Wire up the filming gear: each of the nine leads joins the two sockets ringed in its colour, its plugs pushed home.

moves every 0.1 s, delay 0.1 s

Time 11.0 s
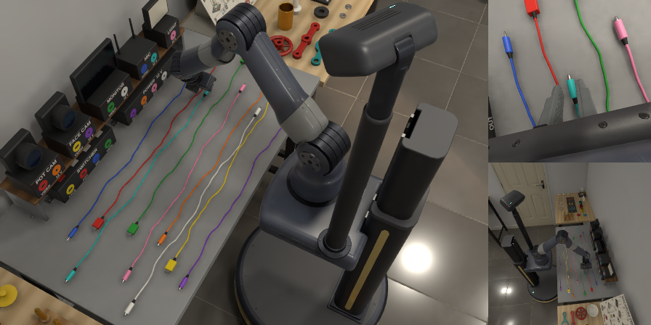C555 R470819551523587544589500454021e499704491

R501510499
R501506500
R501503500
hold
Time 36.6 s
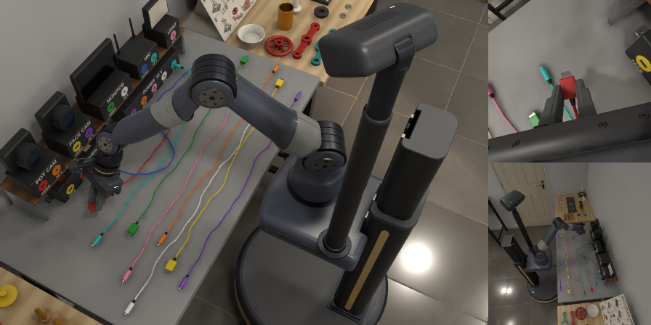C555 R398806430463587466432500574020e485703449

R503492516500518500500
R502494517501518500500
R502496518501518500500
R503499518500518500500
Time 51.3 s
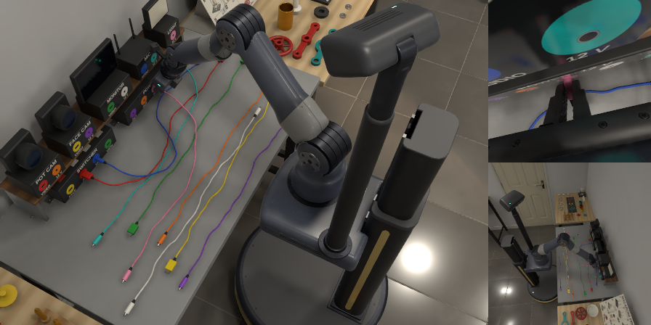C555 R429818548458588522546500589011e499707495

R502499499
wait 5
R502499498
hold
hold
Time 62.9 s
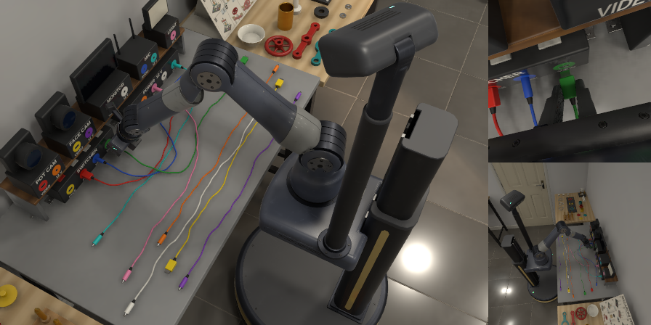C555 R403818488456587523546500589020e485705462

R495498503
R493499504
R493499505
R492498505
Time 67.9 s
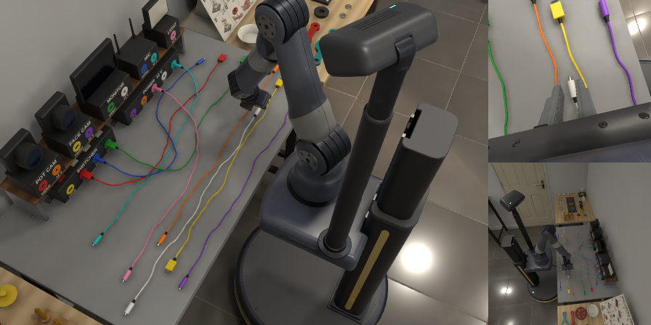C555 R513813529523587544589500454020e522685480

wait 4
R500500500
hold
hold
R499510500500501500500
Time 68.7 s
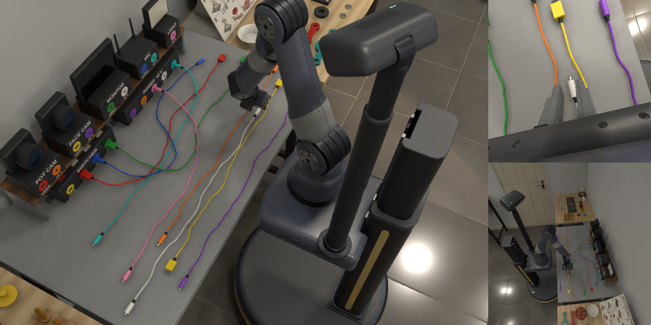C555 R512813529523587544589500454020e521685480

R498519501
R498521501
R499517500
R500512499
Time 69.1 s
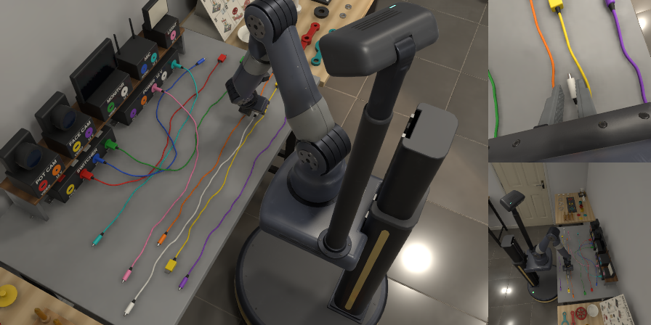C555 R512821529523587544589500454020e516689484

R501508499
hold
hold
R500500500500500500480
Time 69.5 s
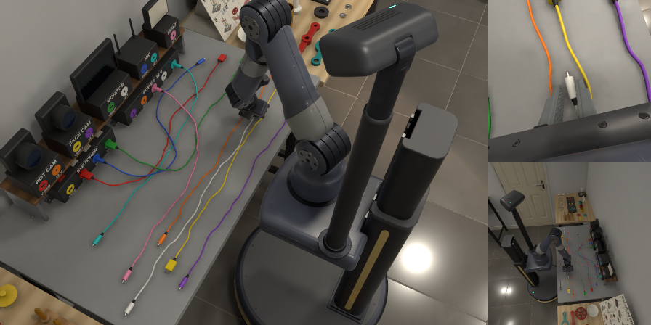C555 R512824529523587544589500454020e513692487

hold
hold
R501500500
hold
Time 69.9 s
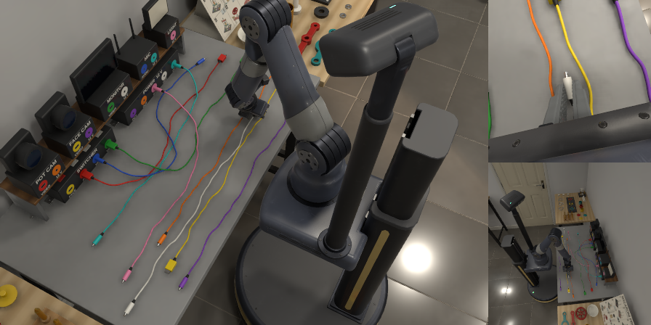C555 R511824529523587544589500454011e513692487

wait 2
R500489500
R499477501500499500500
R493468503500494500500
R487466506500489500500
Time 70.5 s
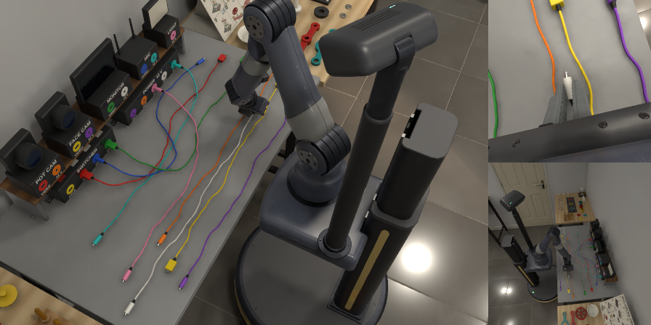C555 R511819529523587544589500454011e517688484

R481472508500485500500
R478480509500483500500
R475486510500482500500
R474490511500481501500
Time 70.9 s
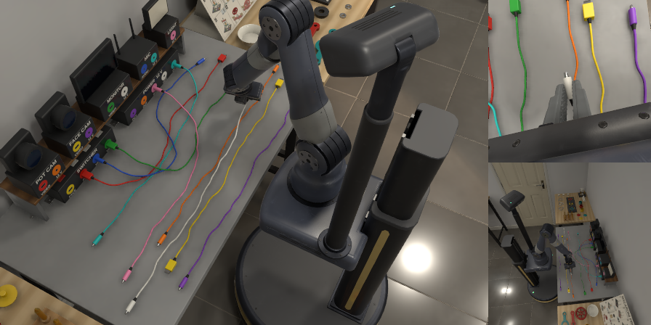C555 R504807532513587548596500473011e524682476

R474493511501482501500
R474494511501482500500
R473495511500481500500
R473497511500482501500
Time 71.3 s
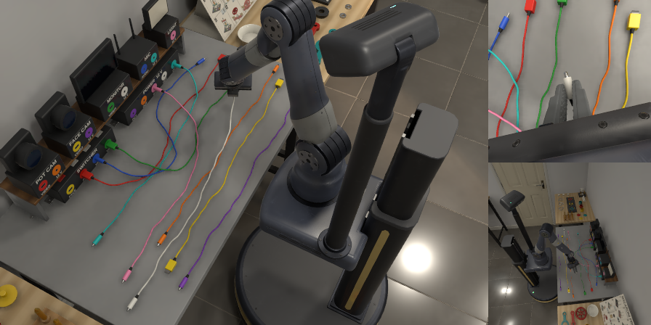C555 R492803537500586550600500501011e525682475

R473498511500482501500
R473499511500482500500
R474501511500481500500
R474504511500481500500
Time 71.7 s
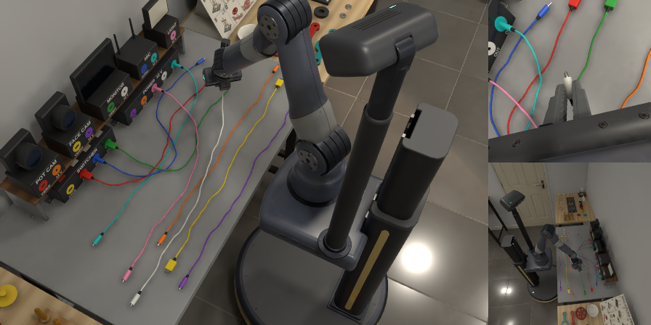C555 R480803542486587548596500528011e523684478

R474505511500482500500
R474507511500482500500
R475509511501481501500
R476511510501481501500
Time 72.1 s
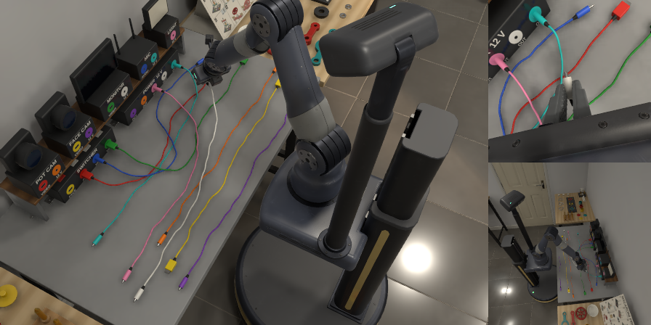C555 R468805546474587542584500553011e519688484

R477512510501482500500
R477513509500481500500
R477513509500481500500
R475512511500482500500
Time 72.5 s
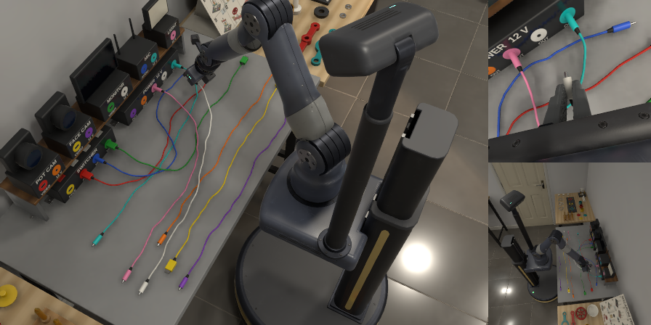C555 R457811551463587533566500575011e514694492

R472512513500485500500
R470511514500488500500
R474509512
R482505509
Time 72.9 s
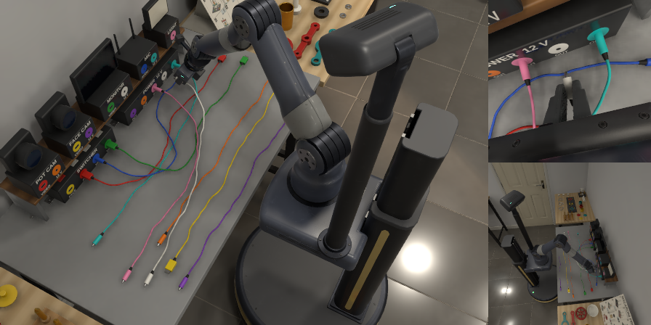C555 R447816556457587524549500587011e508703500

R491501504501500501500
hold
hold
hold
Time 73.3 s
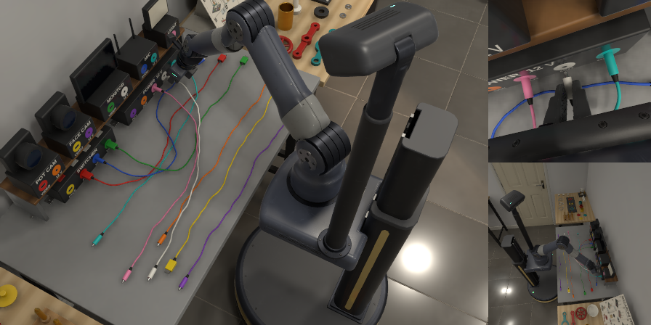C555 R440818559456587523546500589011e505707501

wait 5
R500499501
R498499502
R496499503
R493499503
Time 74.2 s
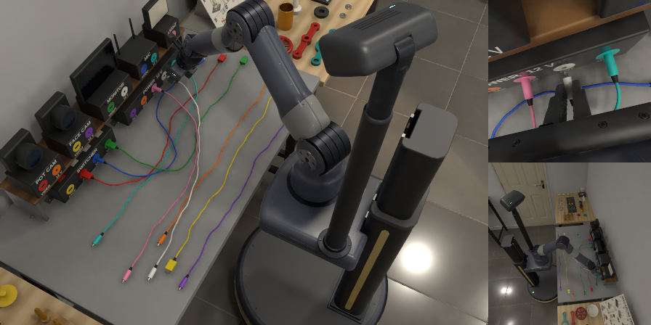C555 R439818560456587523546500589011e505707501

R492498504
R492498504
R489497506
R488497507
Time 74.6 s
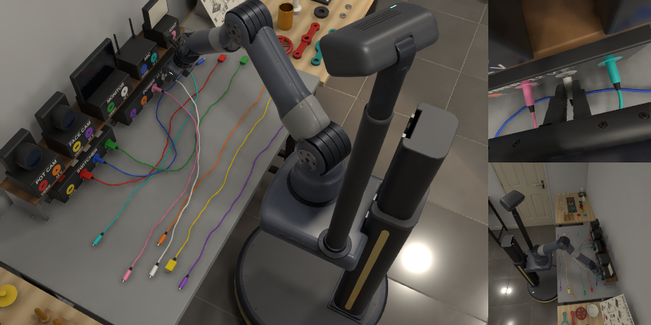C555 R438818561456587523546500589011e503709502

R488497506
R492497504
R497498502
R502499499
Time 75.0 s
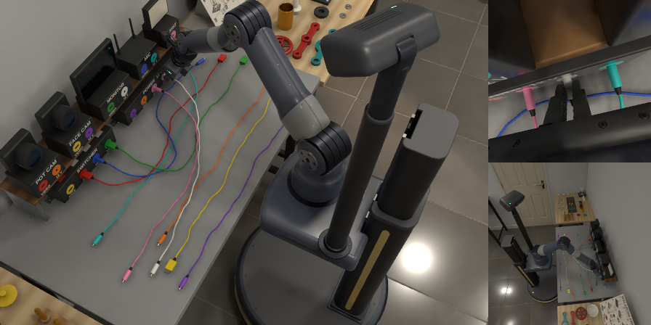C555 R436818561458588522546500589011e503710502

R502499499501500502500
R502499499
hold
hold
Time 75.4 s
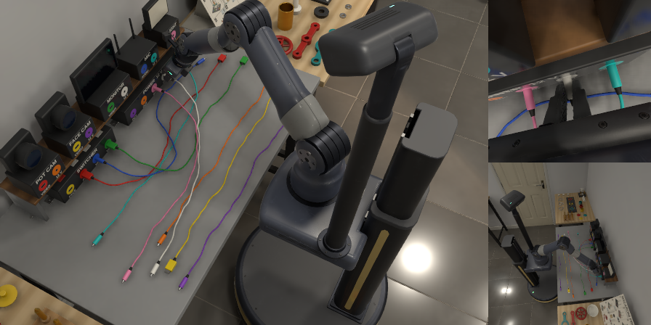C555 R436818561456587523546500589011e503709502

R502499499500500500510
R502499499500500500509
hold
hold
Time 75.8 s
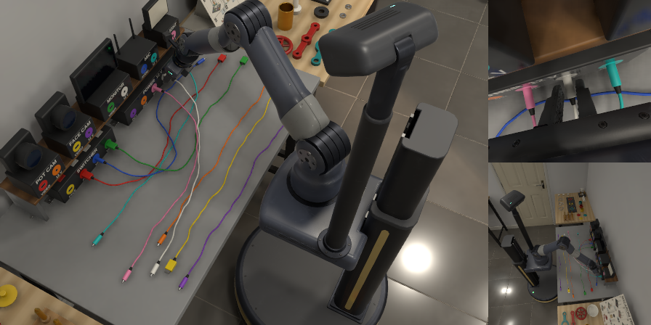C555 R437818561456587523546500589020e503709502

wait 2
R505490497
R512480495500501500500
R525476496500505500500
R535478499500511500500
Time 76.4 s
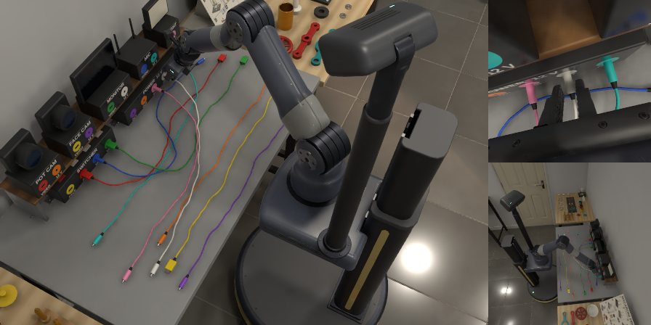C555 R439814560456587523547500588020e506705500

R537485502500515500500
R535492504500517500500
R535496506500519500500
R534498506500519500500
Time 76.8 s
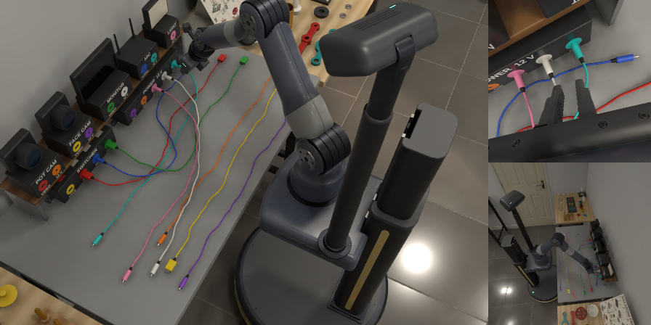C555 R454807561462587532564500577020e514697496

R534500506500519500500
R535500507500520500500
R535500508500520500500
R534501507500519500500
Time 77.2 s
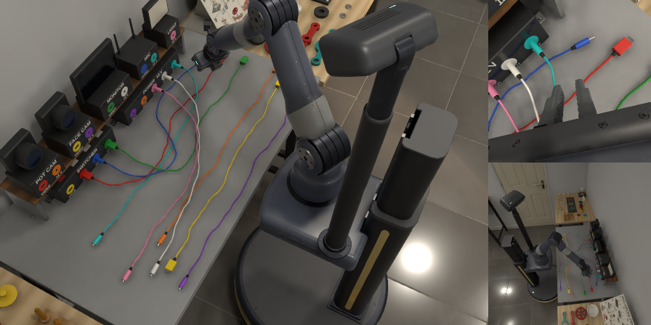C555 R467807563471587541581500558020e518693494

R534502507499519500500
R534501508499519500500
R535501508500519500500
R535501507500520500500
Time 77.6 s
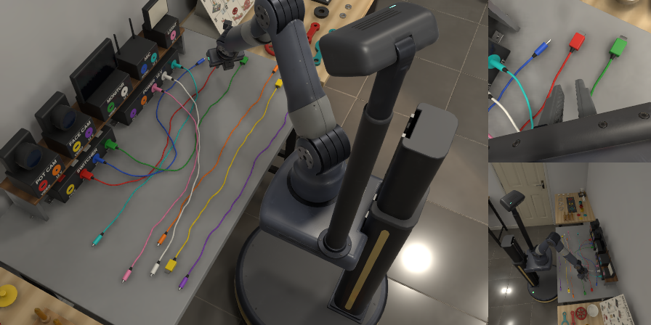C555 R484808567485587547596501529020e522692495

R534501507500520499500
R534501507500520499500
R534501507500519500500
R535501508500519500500
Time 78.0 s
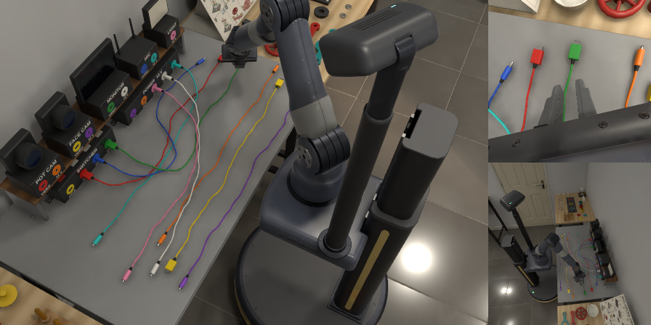C555 R499808571500587550600500500020e525692496

R535501508500519500500
R534501507500519500500
R536502507500519499500
R537504508500518499500
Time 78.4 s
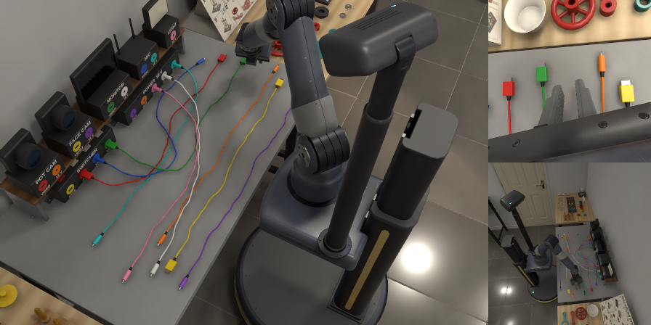C555 R514809574514587548596500472020e528692499

R532508507500511500500
R525511505500505500500
R513508502
R504503501
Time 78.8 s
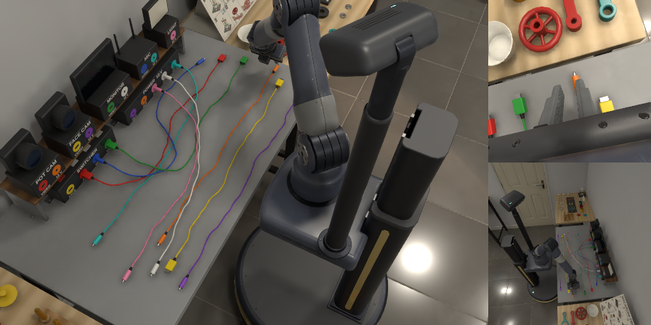C555 R528812577522587544589500455020e532694503

hold
hold
R501510499
R501519499500501500500
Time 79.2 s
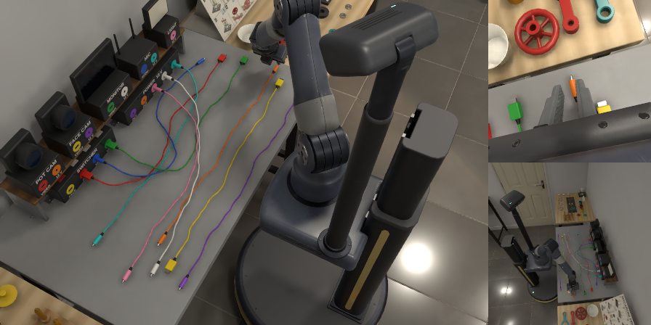C555 R529813577523587544589500455020e532695504

R501520499
R501517499
R501513499
R500508499
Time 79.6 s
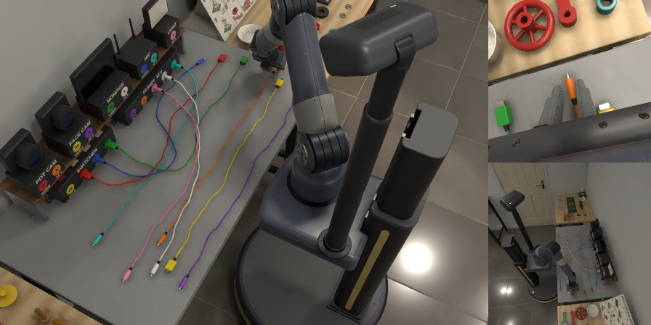C555 R529822577523587544589500454020e530700509

hold
hold
hold
R500501499500500500480
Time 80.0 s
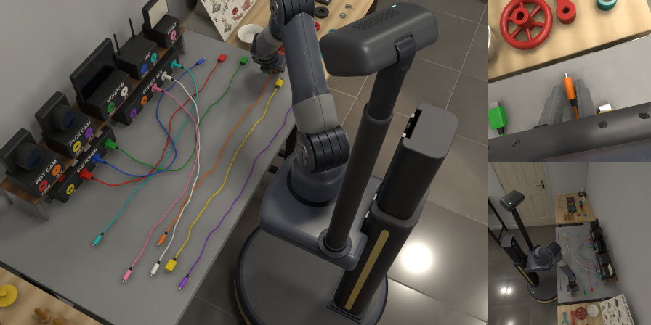C555 R529824577523587544589500454020e530701510

hold
hold
hold
hold
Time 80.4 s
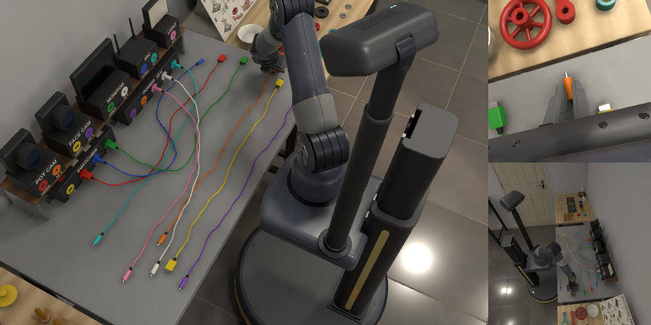C555 R530824577524586544589500454011e530701510

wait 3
R499488500
R499474499
R498460495500496500500
R496452490500492500500
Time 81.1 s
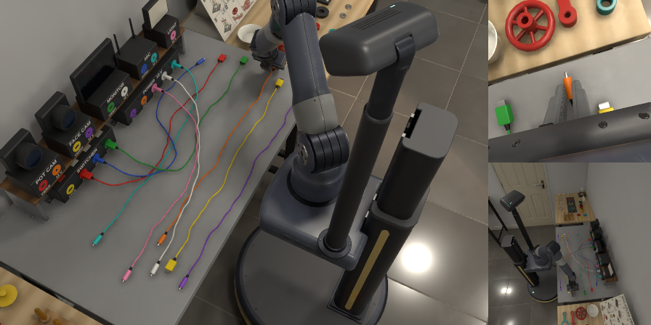C555 R529820577523587544589500454011e531698507

R492449485500487500500
R489452481500483500500
R481461476500481500500
R471471471500481500500
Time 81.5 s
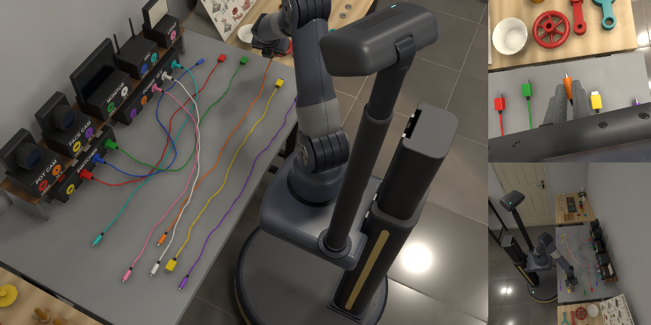C555 R526798571515587548596500471011e537685490

R464484469500481500500
R460494470500481501500
R457501471500481501500
R457505472499481500500
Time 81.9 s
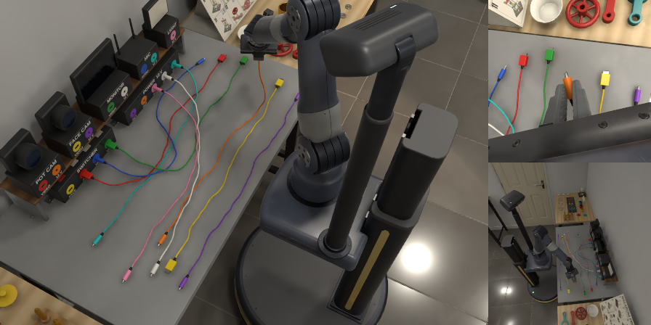C555 R511789558500586550600500500011e538679476

R456508472499481500500
R457510473500481501500
R456512473500480501500
R456512475500481500500
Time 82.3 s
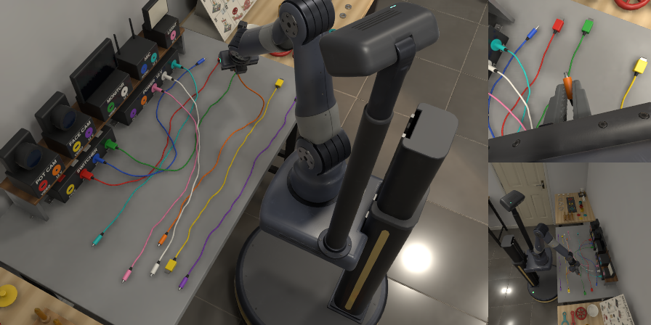C555 R492792546486586548596500528011e534679473

R456514476500481500500
R456515478499481501500
R455517480499481501500
R455518482500481500500
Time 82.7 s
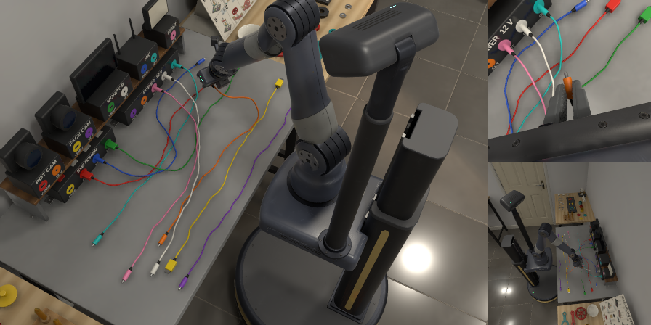C555 R472798536473587542584500555011e526681474

R455520485500481500500
R455522488500481501500
R455523492500481501500
R453522496500482500500
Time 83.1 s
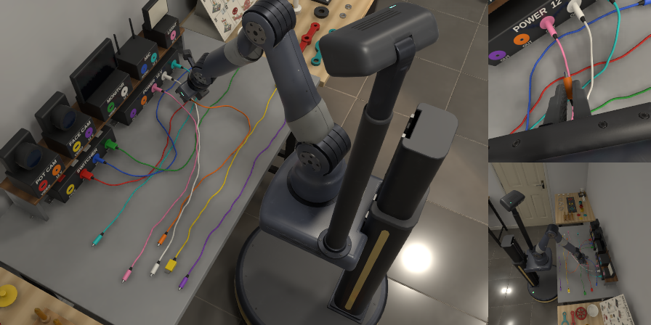C555 R452807529462587532564500577011e513688479

R453520502500486500500
R457517507500491501500
R467512509
R479506508
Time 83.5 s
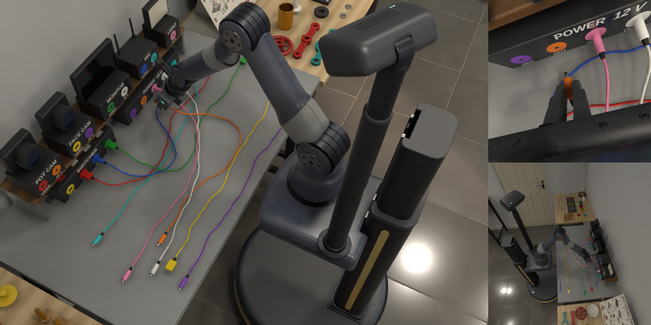C555 R432816529456587523547500588011e500699485

R490502505
R498500502500500500500
hold
hold
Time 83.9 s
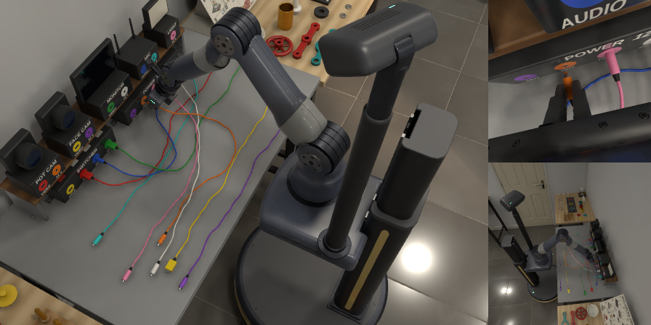C555 R426818531456587523546500589011e497703487

R500498502
R498498504
R496499505
R493499505
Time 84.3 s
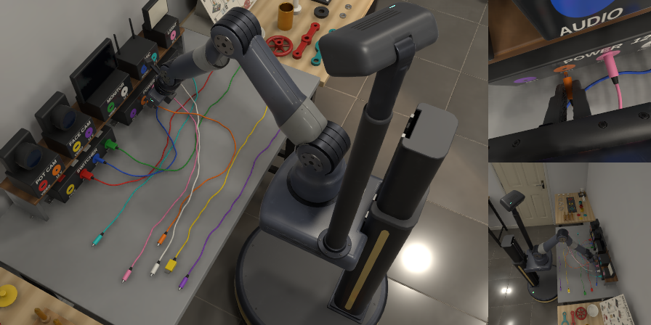C555 R425818532456587523546500589011e496703487

R493499504
R491498505
R489497507
R488497507
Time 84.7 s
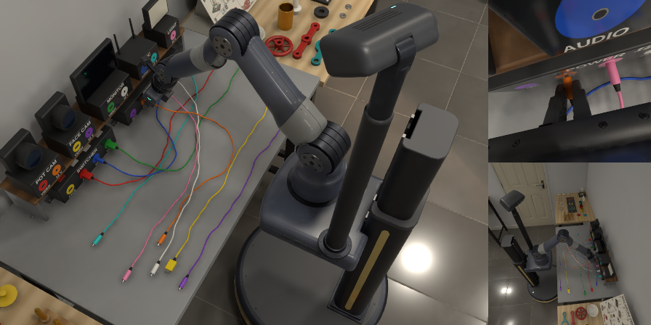C555 R423818534457588522546500589011e495705488

R488497507
R492497505
R497498503
R501499501
